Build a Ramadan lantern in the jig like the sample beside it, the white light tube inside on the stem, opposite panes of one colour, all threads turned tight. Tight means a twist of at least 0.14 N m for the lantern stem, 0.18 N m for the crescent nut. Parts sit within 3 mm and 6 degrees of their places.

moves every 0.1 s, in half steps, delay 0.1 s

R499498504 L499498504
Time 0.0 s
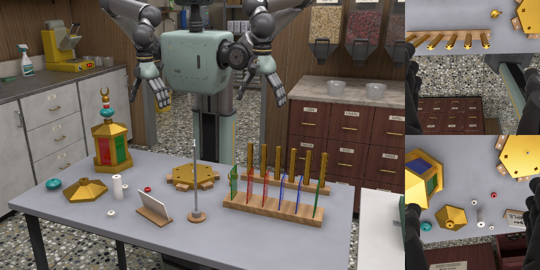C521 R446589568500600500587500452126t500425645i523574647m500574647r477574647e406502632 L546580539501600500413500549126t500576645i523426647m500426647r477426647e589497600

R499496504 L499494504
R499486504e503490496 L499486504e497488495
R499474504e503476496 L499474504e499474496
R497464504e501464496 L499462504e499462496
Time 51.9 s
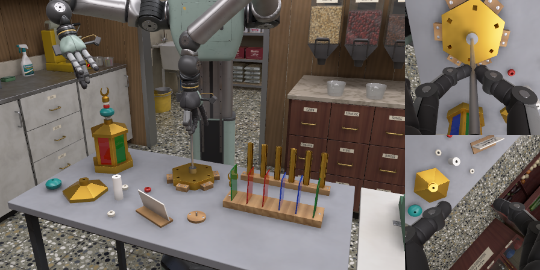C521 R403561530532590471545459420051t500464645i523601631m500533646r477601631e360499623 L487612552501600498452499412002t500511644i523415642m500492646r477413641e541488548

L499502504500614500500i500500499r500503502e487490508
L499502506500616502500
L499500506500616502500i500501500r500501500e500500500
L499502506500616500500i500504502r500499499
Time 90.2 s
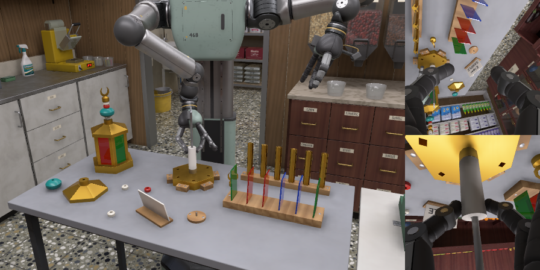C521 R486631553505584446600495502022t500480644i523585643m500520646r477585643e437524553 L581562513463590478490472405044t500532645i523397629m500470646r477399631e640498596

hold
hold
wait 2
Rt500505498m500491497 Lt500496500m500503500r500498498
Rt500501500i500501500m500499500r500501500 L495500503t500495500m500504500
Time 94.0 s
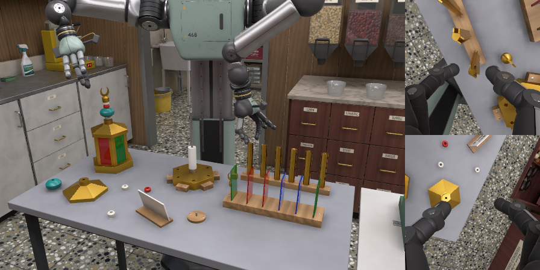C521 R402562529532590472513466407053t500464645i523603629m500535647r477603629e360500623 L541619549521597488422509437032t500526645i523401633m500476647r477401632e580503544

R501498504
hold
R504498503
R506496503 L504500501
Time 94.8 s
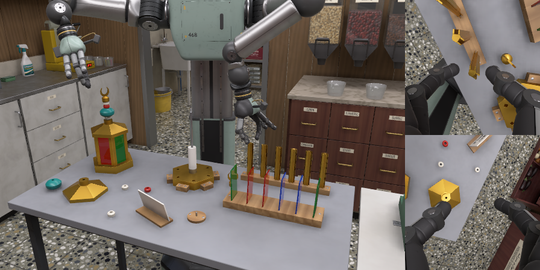C521 R403562530532590472514466407053t500464645i523603629m500535647r477603629e360500623 L541619549521597488422509437032t500526645i523401633m500476647r477401632e580503544

L501510504t500497500m500504500r500497497
L503528505t500496500m500505500
L503538505m500505500
L504534503t500496500m500505500
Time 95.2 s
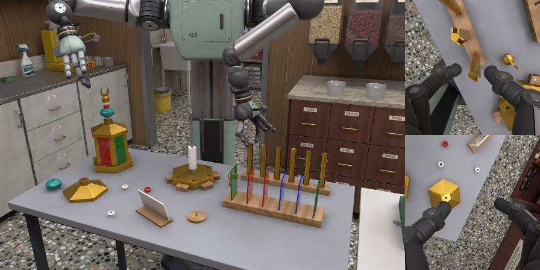C521 R403562530532590472514466407053t500464645i523603629m500535647r477603629e360500623 L541623550521597488423509437026t500523644i523401633m500480647r477401632e580505544

L504522503t500496500m500505500
L502508502t500496501m500505500
Lt500496501m500505500
Lt500496500m500505500
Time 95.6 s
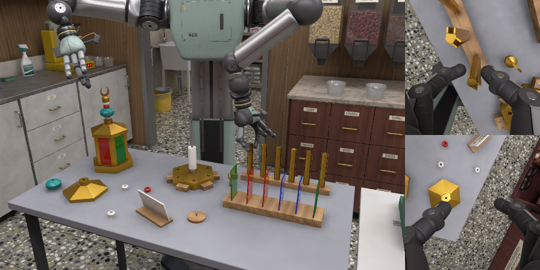C521 R403562530532590472514466407053t500464645i523603629m500535647r477603629e360500623 L541627550521597488422509438016t500519645i523401633m500485647r477401633e579509543

Lt500495500m500505500
Lt500494500m500505500
Lm500506500
Lt500499499m500502499
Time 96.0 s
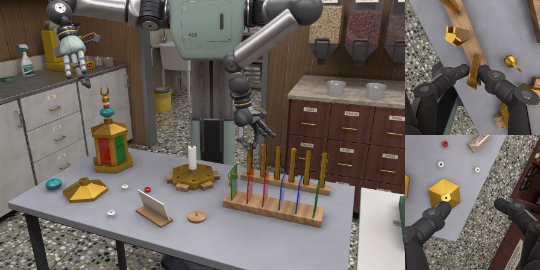C521 R403562530532590472514466407053t500464645i523603629m500535647r477603629e360500623 L541627550521597488422509438007t500514645i523401633m500490647r477401633e579509543

Lt500492496i500498498m500515493r500498498
Lt500483491i500501500m500526484r500501501
L502488502t500478488i500504503m500532479r500504503
L502466502i500505503m500531480r500505504e506470503
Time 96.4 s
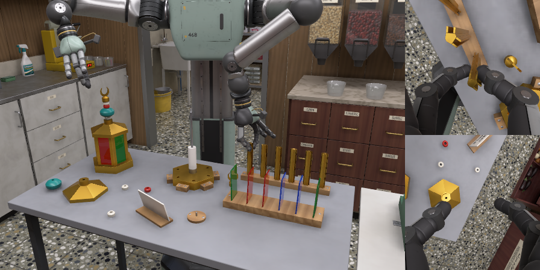C521 R403562530532590472514466407053t500464645i523603629m500535647r477603629e360500623 L541627550521597488422509437003t500513644i523404635m500492646r477403634e579509543

L490454509500494500500t500479489i500503502r500506504e496462501
L468456519500482500500i500501501r500506504e470474497
L440468533500464500500i500499500r500505503e439492492
L409482546500446500500r500506503e402504490
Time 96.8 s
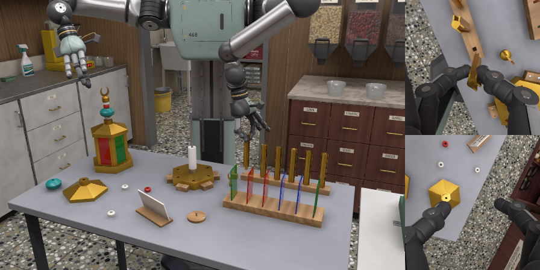C521 R403562530532590472514466407053t500464645i523603629m500535647r477603629e360500623 L536618552522597489429508430003t500512644i523412641m500492646r477410639e577503543

L390492555500436500500r500506503e377500496
L381494557500432500500i500502501r500506503e373494505
L381494559500430500500r500506503e384498513
L385494560500430500500i500503502r500506503e404514515
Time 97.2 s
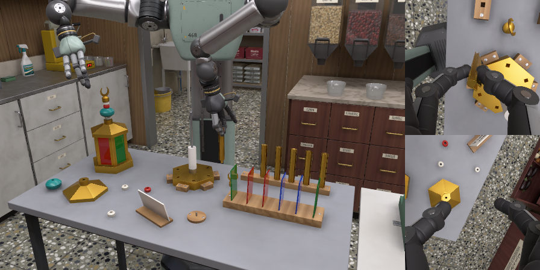C521 R402562529532590472513466407053t500464645i523603629m500535647r477603629e360500623 L511616564524597501469508405003t500512644i523412641m500492646r477417643e552503543

L388494552502432502500i500503502
L388494540502430502500
L395494509500432500500i500501500
L402494466500434500500
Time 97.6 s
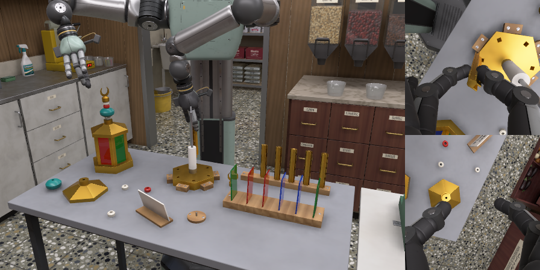C521 R403562530532590472514466407053t500464645i523603629m500535647r477603629e360500622 L486615573521597513520509403003t500512644i523415642m500492646r477422645e534508546

L429496440500442502500
L462498437500454502500i500503501e493502503
L489508456500472502500e495492503
L499524480i500505502e489500506
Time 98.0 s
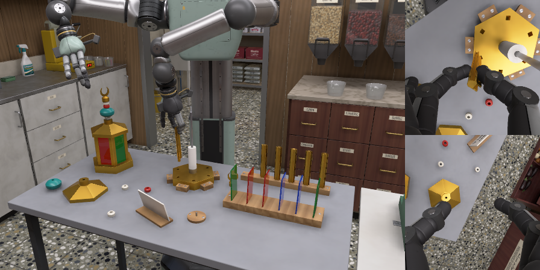C521 R402562529532590472513466407053t500464645i523603629m500535647r477603629e360500622 L473615561515597520556509418003t500512644i523417643m500492646r477422645e529512548

L503526496i500505502
L502514502
hold
hold
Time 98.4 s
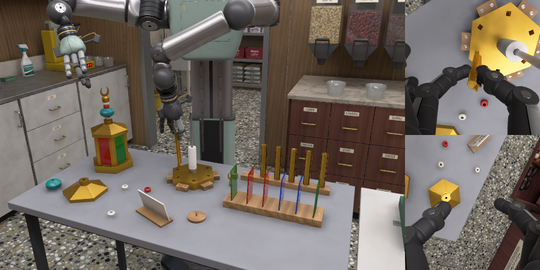C521 R403562530532590472514466407053t500464645i523603629m500535647r477603629e360500623 L472620560514597520558509419003t500512644i523422645m500492646r477422645e527512548

hold
hold
hold
hold
